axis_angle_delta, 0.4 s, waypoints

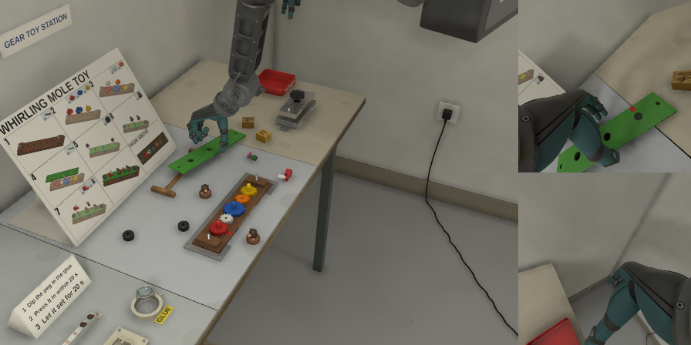R 560 25 200, -1 32 -95, 74 -64 -22, 72, tips 15 -12 123, 16 105 124, 6 44 75, -10 40 66. L 402 535 31, -1 9 -100, -100 -10 0, 67, tips 15 -6 124, 23 -88 125, 6 -88 125, -10 -40 66. Base. Camera -514 1403 862, 52 -61 -59, -75 -66 1

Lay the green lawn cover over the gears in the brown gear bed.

right position: 0.0 0.0 0.0; gripper: 7.2; thumb: 0.0 0.0 0.0; index: 0.0 0.0 0.0; middle: 0.0 0.0 0.0; ring: 0.0 0.0 0.0
left position: 0.0 0.1 -1.1; rotation: -0.51 -0.32 -0.80 0.4; gripper: 6.7; thumb: 0.0 0.0 0.0; index: 0.0 0.0 0.0; middle: 0.0 -0.1 0.0; ring: 0.0 0.0 0.0
base: 0.0 0.0 0.0
